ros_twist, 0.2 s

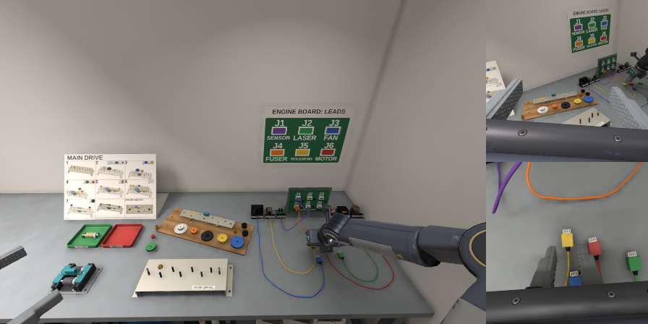R 563 -291 49, 49 -3 -87, -7 -100 0, 26. L 257 325 372, 85 -52 -7, -52 -84 -17, 110. Base. Camera 62 -3 682, 87 -2 -49, -3 -100 0

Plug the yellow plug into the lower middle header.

right_twist: {linear: {x: 0.019, y: -0.004, z: -0.031}, angular: {x: 0.00, y: 0.00, z: 0.00}}
right_gripper: {position: 0.026}
left_twist: {linear: {x: 0.000, y: 0.000, z: 0.000}, angular: {x: 0.00, y: 0.00, z: 0.00}}
left_gripper: {position: 0.110}
cmd_vel: {linear: {x: 0.000, y: 0.000}, angular: {z: 0.00}}
